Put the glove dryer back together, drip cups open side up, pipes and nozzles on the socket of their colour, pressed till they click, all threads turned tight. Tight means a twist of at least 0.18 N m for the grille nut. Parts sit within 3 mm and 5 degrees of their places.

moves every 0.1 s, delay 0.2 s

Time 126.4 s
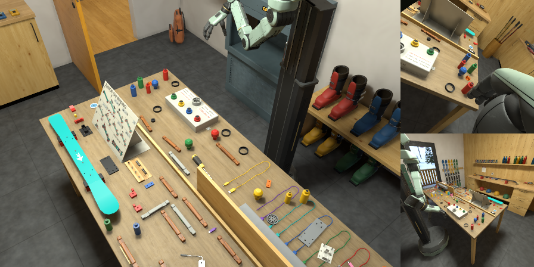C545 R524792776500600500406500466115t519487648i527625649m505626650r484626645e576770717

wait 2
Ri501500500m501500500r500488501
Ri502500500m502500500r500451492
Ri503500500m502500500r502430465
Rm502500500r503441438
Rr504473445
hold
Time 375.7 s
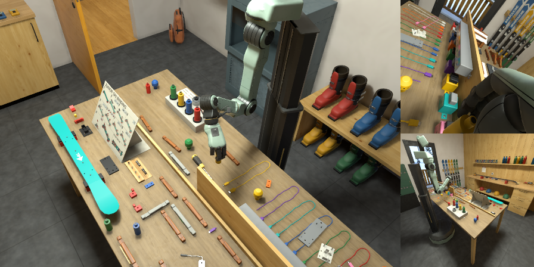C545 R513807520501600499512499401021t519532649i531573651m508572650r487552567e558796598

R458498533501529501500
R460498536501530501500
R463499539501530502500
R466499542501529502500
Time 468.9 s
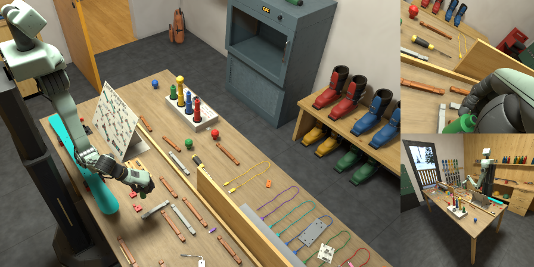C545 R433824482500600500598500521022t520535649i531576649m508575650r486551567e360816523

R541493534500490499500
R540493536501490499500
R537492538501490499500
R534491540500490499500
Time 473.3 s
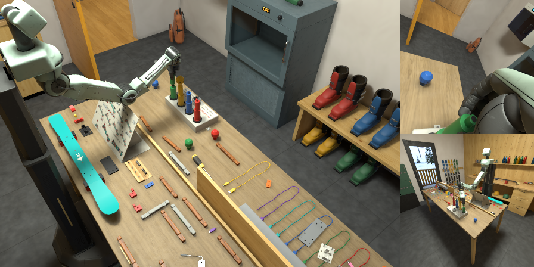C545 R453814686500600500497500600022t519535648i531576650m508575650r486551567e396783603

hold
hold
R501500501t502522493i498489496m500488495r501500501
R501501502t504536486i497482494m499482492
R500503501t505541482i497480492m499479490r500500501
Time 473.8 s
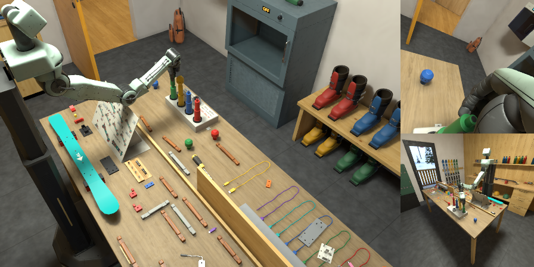C545 R453814686500600500497500600022t519535648i531576650m508575650r486551567e396783603

R500505500t504534487i498483494m499483492r500500499
R500507500t503528490i499486495m500486494
R500507500
hold
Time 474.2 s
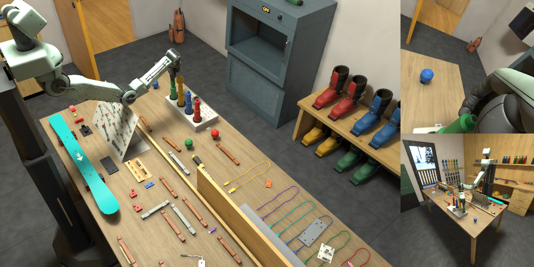C545 R453816686500600500497500600020t520536648i530576649m507574649r486551568e396783603

hold
hold
R500505500
R500510500
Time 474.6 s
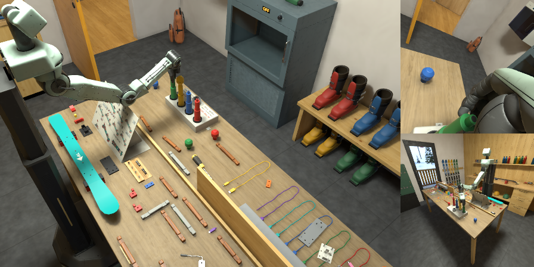C545 R453817686500600500497500600020t520536648i531576649m508574650r487551567e396784602

R500512500
R500512500
R499517500t503533488i497484495m499484493
R500521500t504537485i497483495m499482492
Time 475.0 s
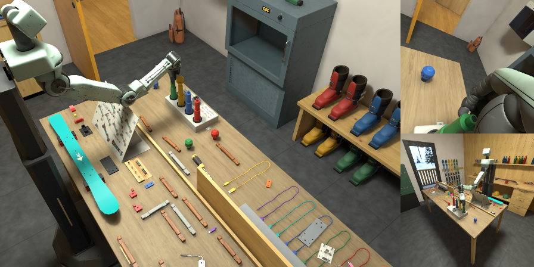C545 R453820686501600500497500600020t520536648i531575649m508574649r487551567e396784602

R500521500t505541482i497481493m499480491
R500519501
R500514501
R500508501
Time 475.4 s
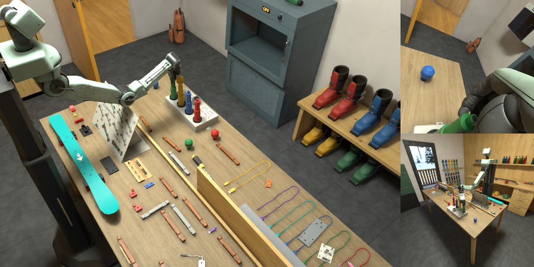C545 R453820686501600501497499600019t520536648i531575649m508574649r487551567e396784602

R500503501
R500498501
R500497500
Rt504539484i497483494m499482492
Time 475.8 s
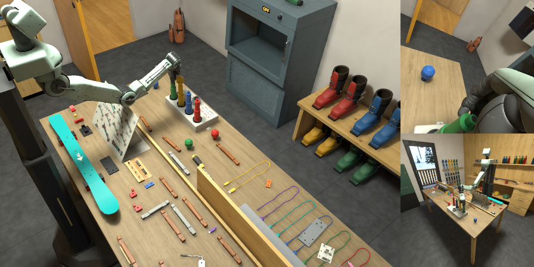C545 R453820686500600500497500600020t520536648i531575649m508574649r487551567e396784602

Rt504539483m499481491
Rt505541481i497481493
Rt503532488i498486495m499485493
R499498501t501511497i499495499m499495498
R499499501t500499500i499500500m499500500
Ri500501500m500501500
Ri500501500
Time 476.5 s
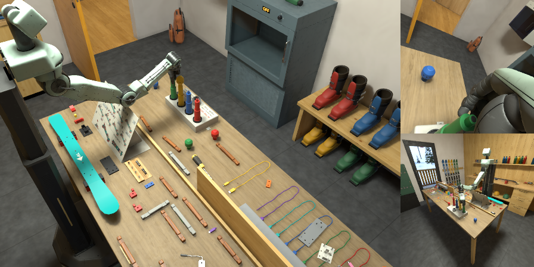C545 R453820686500600500497500600021t520534648i531576650m508574650r487551567e396784602

Rt500501500i500501500m501501500
Rt500499500i500503500m500503500
Rt500495500i500507500m500509500r500499504
Rt500491499i500510500m500512500r500499506
Rt500493500m500508500r500499507
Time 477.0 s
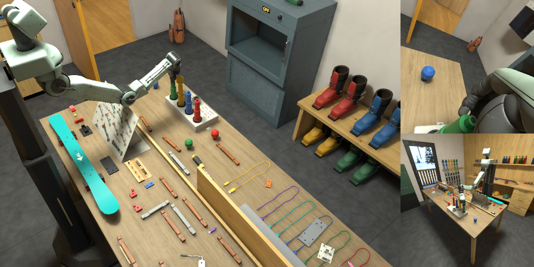C545 R453819686500600500497500600027t519531649i531579650m508577650r487551567e396784602

Rt500497500i500503500r500499507
Rt500501500r500499506
Rr500499504
R500498499t500501500r500499502
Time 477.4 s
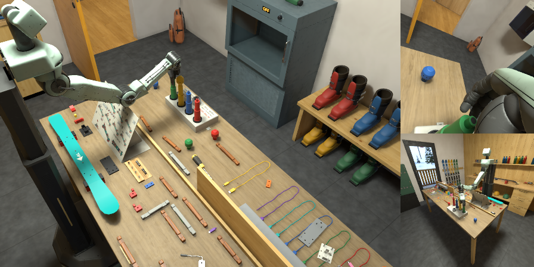C545 R453819686500600500497500600044t519524649i531587650m508587650r487550576e396784602

R500489500r500499501
R501477500t500498500i500502500m500503500
R502464499t500494500i500506500m500506500
R504455496500501500500t500491500i500509500m500509500
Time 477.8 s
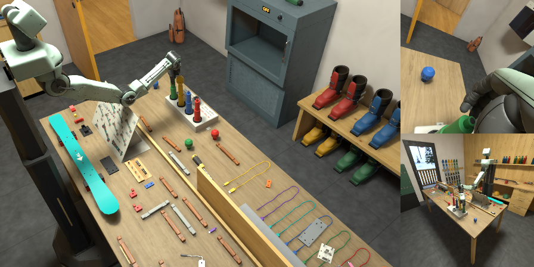C545 R453816686500600500497500600042t519525648i531587650m508587650r487548579e396783603

R512454490500504500500t500491500i500509500m500508500
R522459482500508501500
R530469474500510501500
R534480468500511500500
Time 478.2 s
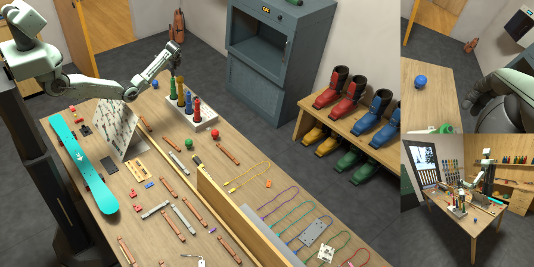C545 R457797683501600500502500600061t519516648i531597650m508596650r487548579e402776603

R535493463500511500500
R534501461500511500500
R533509461499511500500
R533513461499511500500
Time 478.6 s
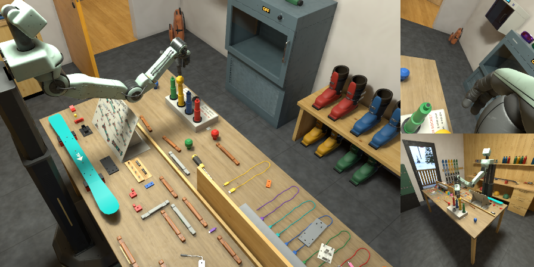C545 R472790668500600501519499598064t519515648i531598650m508597650r487548579e408775595

R533516462500510500500
R534518464500510500500
R534519465500511499500
R534520466500511499500
